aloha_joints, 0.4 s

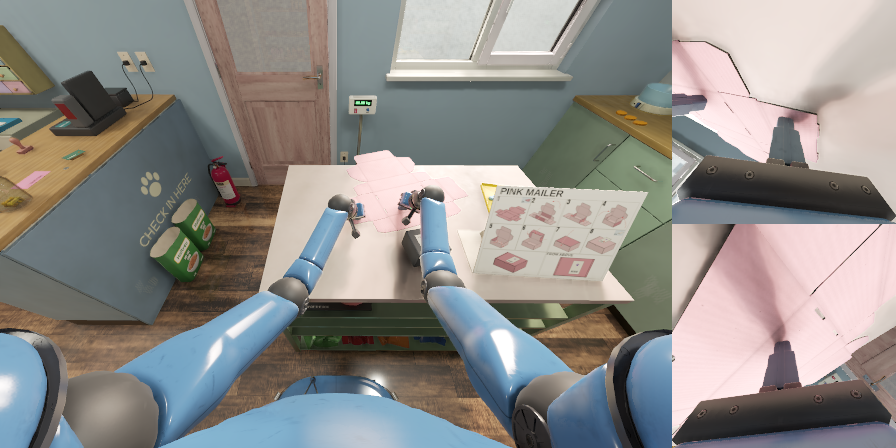R joints 10 39 61 16 -66 6, 774 -278 881, 58 16 -80, 20 92 33, 0. L joints -23 38 61 7 -62 23, 719 -89 881, 52 -34 -79, 9 93 -35, 0. Torso joints 637. Base. Head 0 50. Camera 103 -2 1559, 65 0 -76, 0 -100 0
[-0.409, 0.671, 1.060, 0.122, -1.076, 0.402, 0.00, 0.167, 0.677, 1.058, 0.278, -1.150, 0.112, 0.00, 0.637, 0.000, 0.000, 0.000, 0.002, 0.872]

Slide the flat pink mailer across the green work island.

[-0.311, 0.585, 1.218, 0.189, -1.282, 0.342, 0.00, 0.081, 0.624, 1.143, 0.267, -1.266, 0.159, 0.00, 0.635, 0.000, 0.000, 0.001, 0.003, 0.872]
